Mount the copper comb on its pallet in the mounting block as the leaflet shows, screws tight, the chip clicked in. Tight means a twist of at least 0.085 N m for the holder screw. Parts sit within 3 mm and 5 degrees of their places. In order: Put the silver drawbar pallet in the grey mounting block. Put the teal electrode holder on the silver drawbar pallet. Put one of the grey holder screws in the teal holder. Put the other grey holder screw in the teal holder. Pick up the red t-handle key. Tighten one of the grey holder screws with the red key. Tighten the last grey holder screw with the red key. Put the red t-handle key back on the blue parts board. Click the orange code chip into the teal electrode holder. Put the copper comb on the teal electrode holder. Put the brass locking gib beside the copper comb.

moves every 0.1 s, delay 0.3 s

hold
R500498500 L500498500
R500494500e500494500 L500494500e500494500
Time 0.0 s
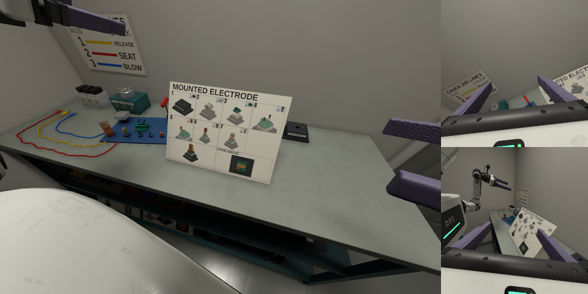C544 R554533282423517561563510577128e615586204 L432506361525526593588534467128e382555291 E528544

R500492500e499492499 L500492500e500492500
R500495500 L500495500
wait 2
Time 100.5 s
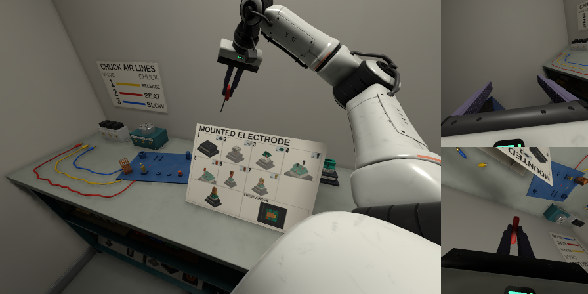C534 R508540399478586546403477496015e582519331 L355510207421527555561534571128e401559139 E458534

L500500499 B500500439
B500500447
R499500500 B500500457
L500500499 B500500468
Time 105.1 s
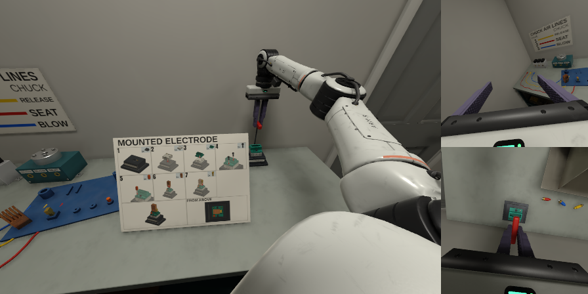C534 R545577407500600500400500493015e570527338 L355510207421526555561534571128e403559136 E458534

R500500501501548500500e501496499
R500500501500548500500
R500500501500548500500
R500500500501548500500
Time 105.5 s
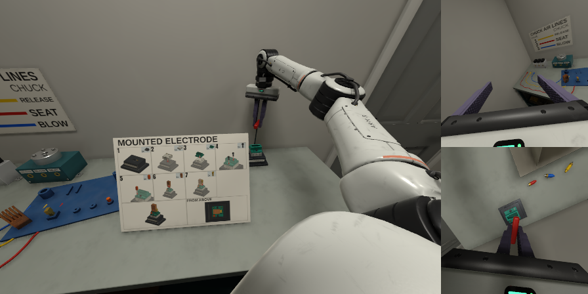C534 R545577407500600500421500562015e570527338 L355510207421526555561534571128e403559136 E458534

R500500500501548500500
R501500501501548501500
R500500501500546500500
R500499501500541500500
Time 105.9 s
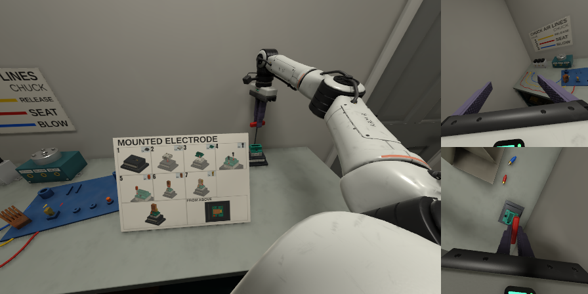C534 R545577407501600500484500599015e570526338 L355510207421526555561534571128e403559136 E458534

R500496500501524500500
R500493500501505500500
R500494500501483500500
R500498500500465500500
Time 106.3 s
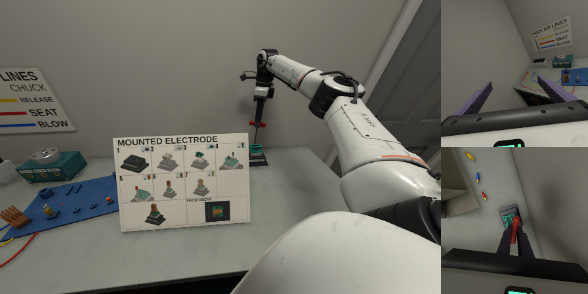C534 R545577407500600499546501589015e570526338 L355510207421526555561534571128e403559136 E458534

R500500500500456500500
R500500500500453500500
R500500500499452499500
R500500500499452499500
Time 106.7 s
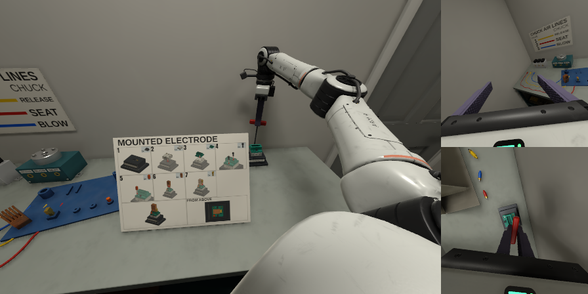C534 R545575407500600500514500599015e570526338 L355510207421526555561534571128e403559136 E458534

R500500500500452500500
R500500500500452500500
R500500499500452500500
R499500499500452500500e502497499
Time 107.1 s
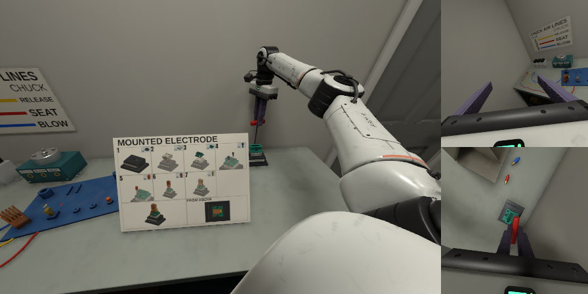C534 R545575407500600500443500582015e569526338 L355510207421526555561534571128e403559136 E458534

R500500500500452500500
R500500500500456500500
R500501500500473500500
R500502500
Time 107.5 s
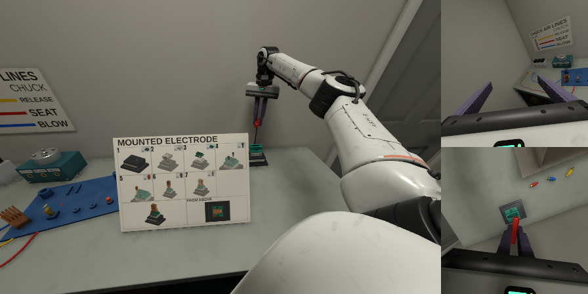C534 R545576407500600500402500522015e569526338 L355510207421526555561534571128e403559136 E458534

R500504500500499500500
R500505500
hold
hold
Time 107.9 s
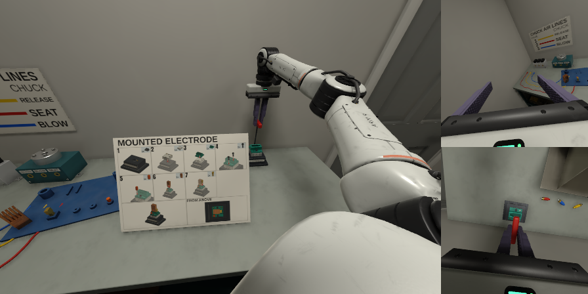C534 R545576407500600500401500489015e570526338 L355510207421526555561534571128e403559136 E458534

hold
R500500500500520500500
R500500500500541500500
R500500500500547500500
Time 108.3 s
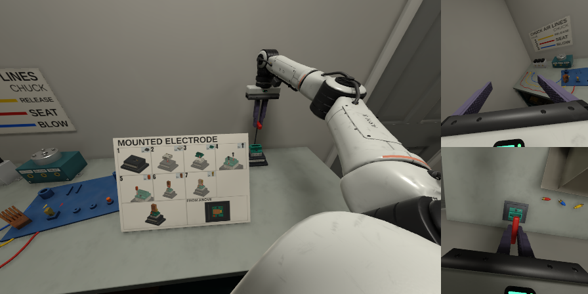C534 R545578407500600500401500489015e570527338 L355510207421526555561534571128e403559136 E458534

R500500501500548500500
R500500501500548500500
R500500500501548500500
R500500500501548500500
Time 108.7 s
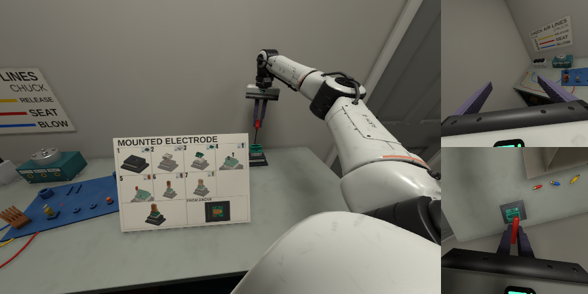C534 R545578407500600500411500546015e570527338 L355510207421526555561534571128e403559136 E458534

R500500501500548501500
R500500501500548500500
R500500500501548500500e502497500
R500500500501546500500
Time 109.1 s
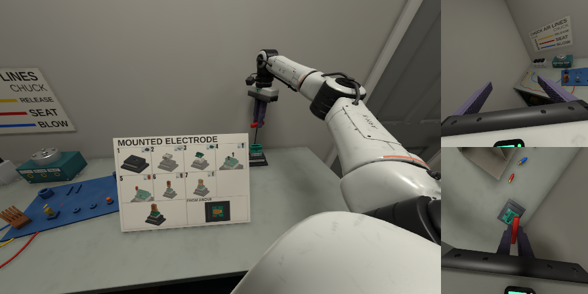C534 R545578407500600500466500594015e570527338 L355510207421526555561534571128e403559136 E458534

R500499501501540501500
R500496501500524500500
R500493501500505500500
R499494500501483500500
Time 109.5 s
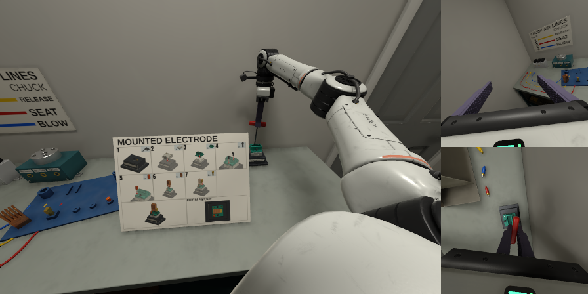C534 R545577407500600500536500593015e570526338 L355510207421526555561534571128e403559136 E458534

R500498500501465500500
R501500500500456500500
R500500500499453500500
R500500500500453500500
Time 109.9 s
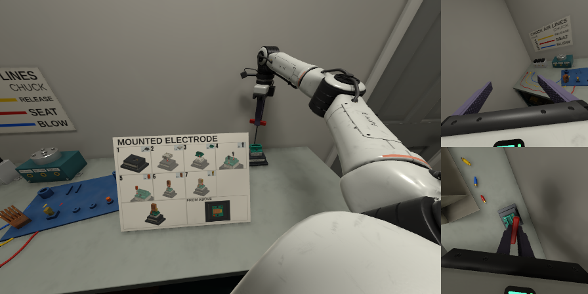C534 R545575407500600500530500595015e570525338 L355510207421526555561534571128e403559136 E458534

R500500499500452499500
R500500499500452499500
R499500500500452500500
R500500500500452500500
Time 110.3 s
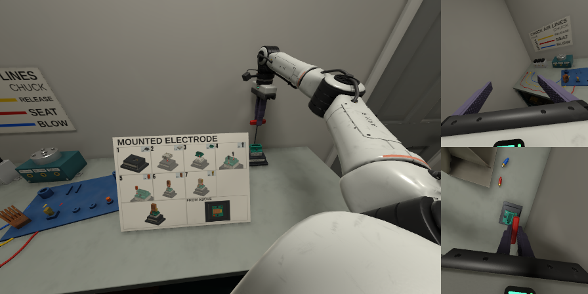C534 R545575407500600500460500592015e569526338 L355510207421526555561534571128e403559136 E458534

R501500500500452500500e501497500
R500500500500452500500
R500500500500456500500
R500501500500473499500
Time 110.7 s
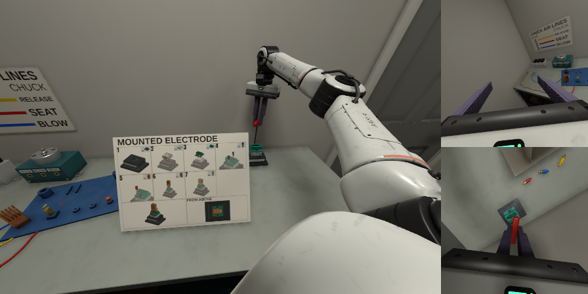C534 R545575407500600500408500540015e569526338 L355510207421526555561534571128e403559136 E458534

R500502500500491499500
R500504500
R500505500500503500500
R500503500500521501500
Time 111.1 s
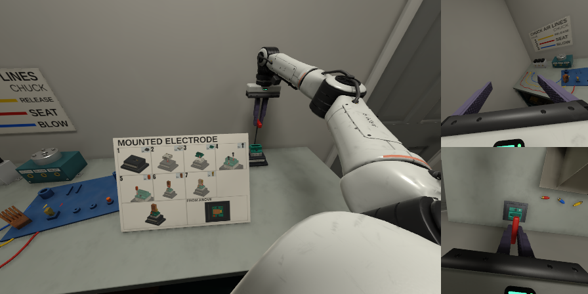C534 R545576407500600500401500489015e569526338 L355510207421526555561534571128e403559136 E458534

R500501500500539500500
R500500500500546500500
R500500500501548500500
R500500500500548500500
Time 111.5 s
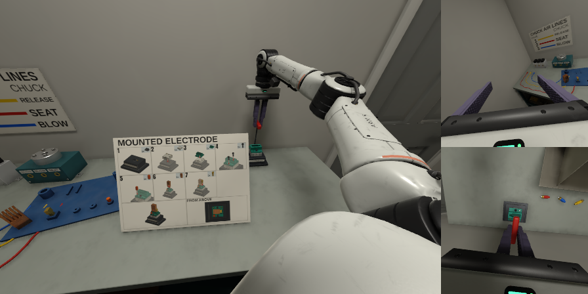C534 R545578407500600500401500511015e570527338 L355510207421526555561534571128e403559136 E458534

R500500501500548500500
R500500500500548500500
R500500500501548500500
R500500500501548501500e503497500
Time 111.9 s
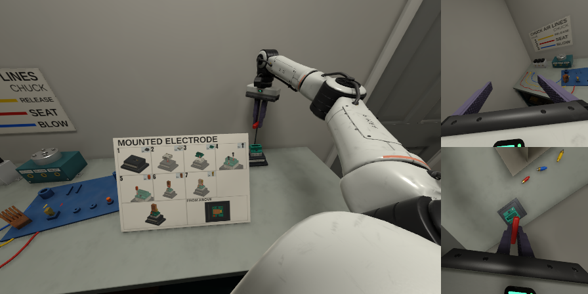C534 R545578407500600499434501575015e569527338 L355510207421526555561534571128e403559136 E458534

R500500501500548501500
R500500501500546500500
R499500500501540500500
R500497500501524500500
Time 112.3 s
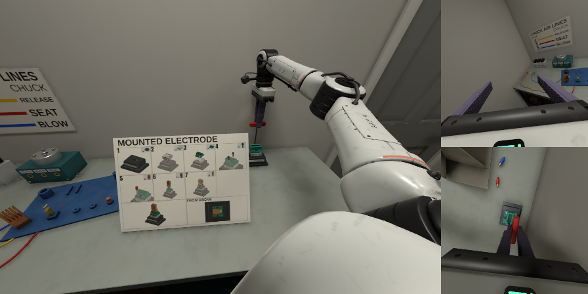C534 R545577407500600500503500600015e570526338 L355510207421526555561534571128e403559136 E458534

R500493501500505501500
R500494501500483500500
R500498500501465500500
R500500500500456500500
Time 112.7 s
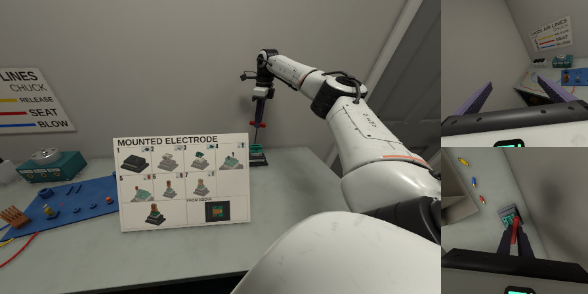C534 R545577407500600500548500588015e569526338 L355510207421526555561534571128e403559136 E458534

R500500500500453500500
R499500499500453499500
R500500499500453499500
R500500500499452500500
